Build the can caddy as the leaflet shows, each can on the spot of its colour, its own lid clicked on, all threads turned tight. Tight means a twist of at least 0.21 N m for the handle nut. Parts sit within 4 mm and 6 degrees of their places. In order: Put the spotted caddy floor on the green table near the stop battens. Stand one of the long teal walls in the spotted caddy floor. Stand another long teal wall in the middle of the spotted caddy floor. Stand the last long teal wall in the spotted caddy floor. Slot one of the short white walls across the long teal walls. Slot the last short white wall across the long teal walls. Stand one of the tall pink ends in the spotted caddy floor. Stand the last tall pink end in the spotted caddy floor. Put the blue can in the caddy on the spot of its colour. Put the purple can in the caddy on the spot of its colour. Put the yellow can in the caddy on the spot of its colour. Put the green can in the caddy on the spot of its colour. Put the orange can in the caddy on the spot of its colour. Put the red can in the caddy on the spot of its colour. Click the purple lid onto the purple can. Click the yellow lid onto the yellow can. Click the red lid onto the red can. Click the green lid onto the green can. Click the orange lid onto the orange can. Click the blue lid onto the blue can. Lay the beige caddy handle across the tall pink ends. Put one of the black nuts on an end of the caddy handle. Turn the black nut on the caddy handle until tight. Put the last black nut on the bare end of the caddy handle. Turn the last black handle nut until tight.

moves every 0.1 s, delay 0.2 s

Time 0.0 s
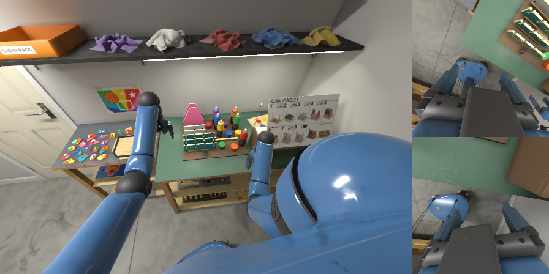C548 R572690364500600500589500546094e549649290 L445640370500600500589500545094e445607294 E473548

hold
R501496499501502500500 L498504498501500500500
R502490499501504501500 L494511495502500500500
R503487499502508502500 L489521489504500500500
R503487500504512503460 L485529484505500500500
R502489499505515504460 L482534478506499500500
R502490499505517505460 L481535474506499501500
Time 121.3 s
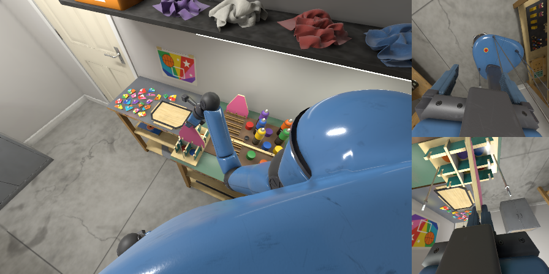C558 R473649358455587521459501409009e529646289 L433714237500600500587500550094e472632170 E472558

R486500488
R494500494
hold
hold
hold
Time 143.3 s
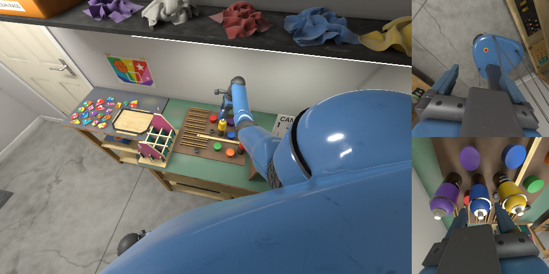C558 R527684411473596499504500400062e542622332 L433714237500600500587500550094e472632170 E472558

R501508500
hold
hold
R500500499500501500460
R499500500500501500460
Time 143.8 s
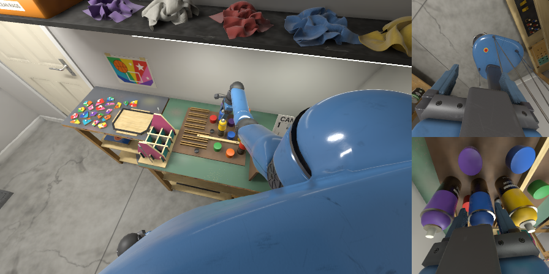C558 R527691411473596499504500400062e542621333 L433714236500600500587500550094e472632170 E472558

R500500500500500500460
hold
hold
R500499500500500500460
R500499500500500500490
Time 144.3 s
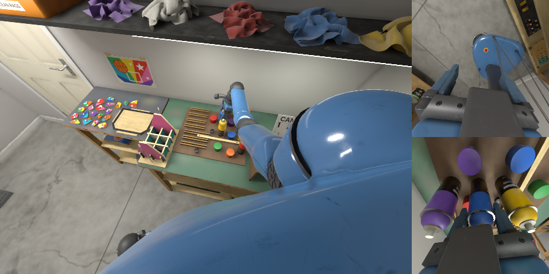C558 R527691411473596499504500400051e542621333 L433714236500600500587500550094e472632170 E472558

R500499500500500500490
R500499500500500500490
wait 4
R499491499
R498481499500499500500
R490473496500496500500
R480467493500493500500
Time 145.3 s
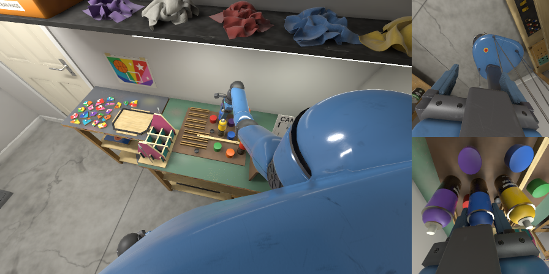C558 R526688411473596499504500400051e542622332 L433714236500600500587500550094e472632170 E472558

R468469490500490499500
R459475487499487499500
R454482485499485500500
R453486485500485500500
R454490484500485500500
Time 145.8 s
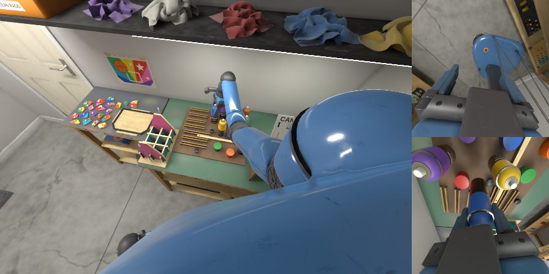C558 R511674406474596494522500403051e535623331 L433714237500600500587500550094e472632170 E472558

R454492482500484500500
R454493480500484500500
R454494479500484500500
R455495478500484500500
R456497476500484500500
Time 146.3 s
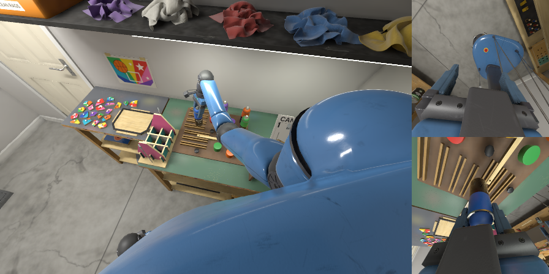C558 R482669395479597486553500415051e520622328 L433714236500600500587500550094e472632170 E472558

R456498475500484501500
R457498474500484501500
R459498472499484500500
R460499469499484500500
R461500468500484501500
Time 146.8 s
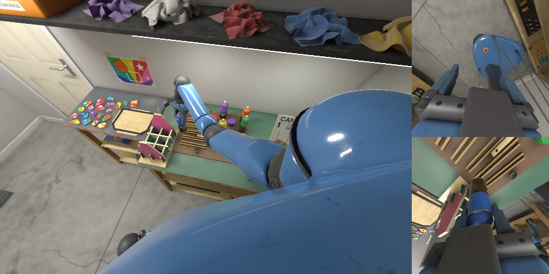C558 R460668383483597480575500434051e510621325 L433714236500600500587500550094e472632170 E472558

R462501467500484501500
R463501466499484500500
R465501466499484500500
R469501467500486501500
R474501470500488501500
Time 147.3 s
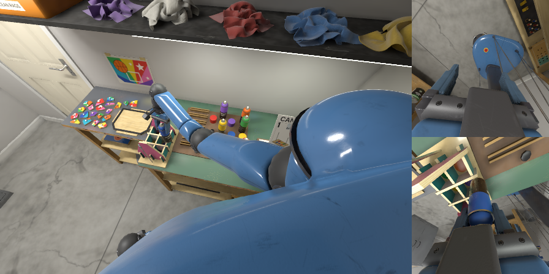C558 R438669364490596475592499461051e497618319 L433714236500600500587500550094e472632170 E472558

R482501477499491500500
R488500485499494500500
R495500493500497501500
R499500498
hold
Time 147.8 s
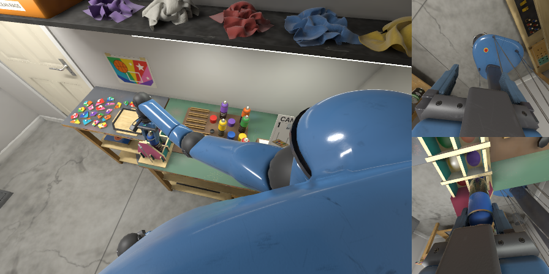C558 R427670352494596473598500478051e489617314 L434714237500600500587500550094e472632170 E472558

hold
R500500498
R500502496499499500500
R501504496
R501504499
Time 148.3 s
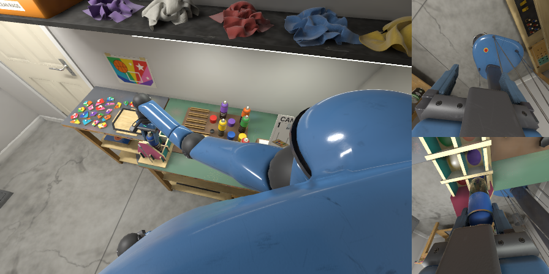C558 R427671351494596473598500478051e489617313 L433714236500600500587500550094e472632170 E472558

R500506500
R500508500
hold
hold
R500499500
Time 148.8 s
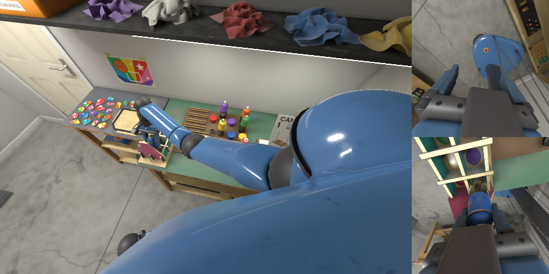C558 R427675350494596472598500479051e489618313 L434714236500600500587500550094e472632170 E472558

hold
R501501500
R500508500
R500518500
R500523500
R500524500
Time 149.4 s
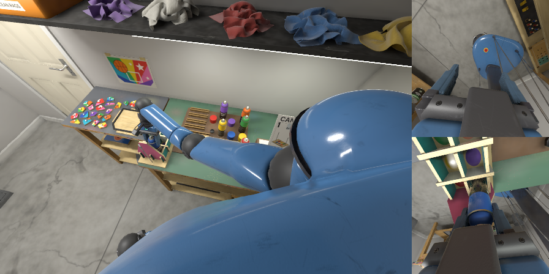C558 R427679350494596472598500479051e489617313 L433714237500600500587500550094e472632170 E472558

R500520500
R501515500
R501509500
R500505500501500500512
hold
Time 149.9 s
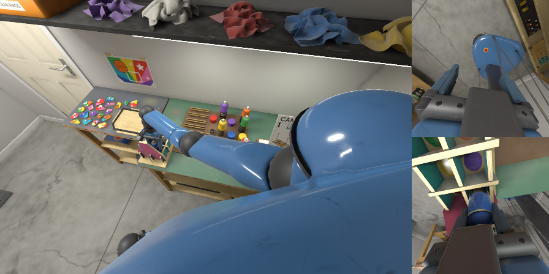C558 R427689350494596472598500479051e488616314 L434714236500600500587500550094e472632170 E472558

hold
hold
hold
hold
hold
R501492499
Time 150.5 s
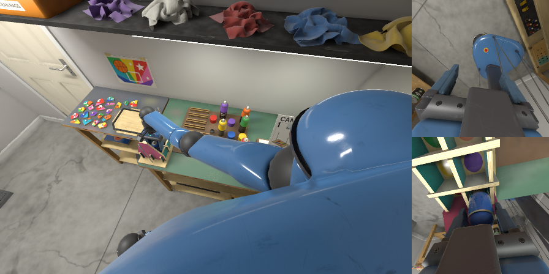C558 R427690350494596473598500479063e488615314 L434714236500600500587500550094e472632170 E472558

R501482500
R503475501
R507471504500499499500
R516475512502497499500
R527482520504495499507
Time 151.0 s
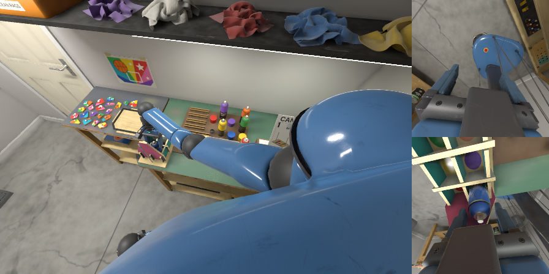C558 R428681351494596473598500479063e490618313 L434714237500600500587500550094e472632170 E472558

R535489525506492499500
R538492528508490499500
R540494529510489499500
R540495530511488499500
R540495531510488500500
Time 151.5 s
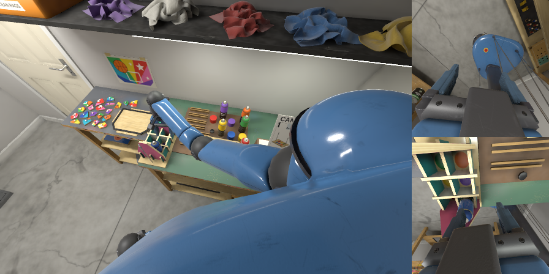C558 R447673365499599486600500495070e500625313 L433714236500600500587500550094e472632170 E472558

R540494531510488500500
R540494531511488500500
R540494531511488501500
R539494531511488502500
R539494530510488503500
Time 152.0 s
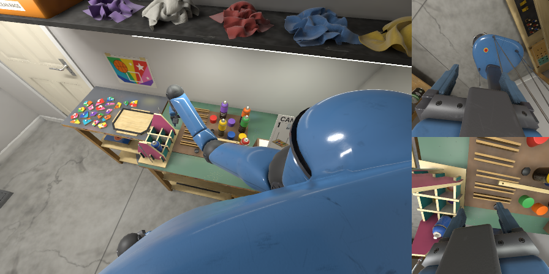C558 R467670381499600505599500516070e509630313 L434714237500600500587500550094e472632170 E472558

R539494530510488503500
R537496530510489503500
R534502526507492502500
R529508521504495501500
R518512514502497501500
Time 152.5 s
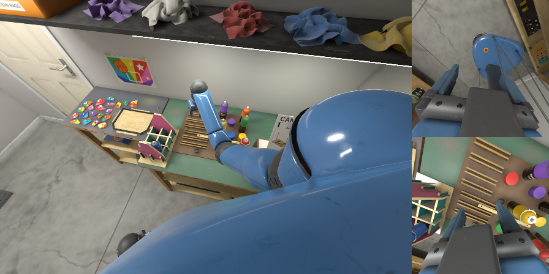C558 R489668397491597522593500538070e521634313 L433714237500600500587500550094e472632170 E472558

R508513506
R502508501501500500500
R500502500
hold
hold
